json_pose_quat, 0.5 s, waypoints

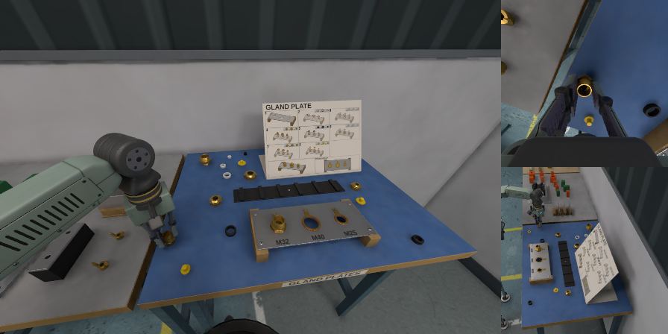R 526 176 922, 0 0 -100, 47 -88 0, 23. Base. Camera 243 -11 1324, 81 -11 -58, -13 -99 0
{"arm": {"position": [0.526, 0.176, 0.922], "rotation": [0.000, -0.970, -0.244, -0.003], "gripper": 0.023}, "base": [0.000, 0.000, 0.000]}

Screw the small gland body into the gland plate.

{"arm": {"position": [0.526, 0.176, 0.930], "gripper": 0.013}, "base": [-0.001, 0.000, 0.000]}
